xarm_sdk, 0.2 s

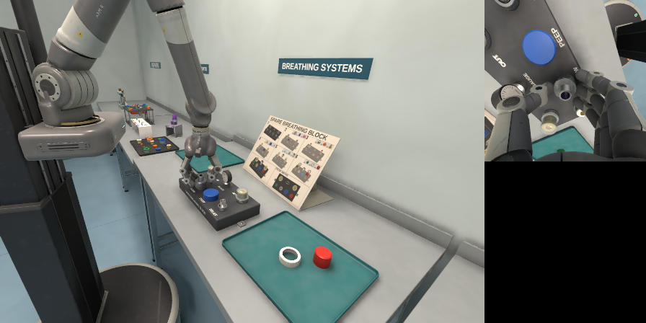R 425 -12 88, -3 1 -100, -97 25 3, 40, tips 0 -33 176, 30 27 178, 0 30 178, -30 27 178. Base. Camera 355 -786 487, 26 88 -39, 96 -27 4
arm.set_servo_cartesian([425.4, -12.5, 87.7, 178.2, 0.1, -104.5])
arm.set_gripper_position(226)
arm.move_thumb(0.0, -33.3, 175.9)
arm.move_index(30.3, 27.1, 177.9)
arm.move_middle(0.0, 30.4, 178.4)
arm.move_ring(-30.3, 27.3, 177.7)
base.move(0.0, 0.0, 0.0)

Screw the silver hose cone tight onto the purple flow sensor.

arm.set_servo_cartesian([425.1, -12.6, 85.7, 178.2, 0.1, -113.5])
arm.set_gripper_position(134)
arm.move_thumb(0.0, -21.5, 172.4)
arm.move_index(30.3, 24.8, 176.8)
arm.move_middle(0.0, 23.8, 176.4)
arm.move_ring(-30.3, 25.0, 176.6)
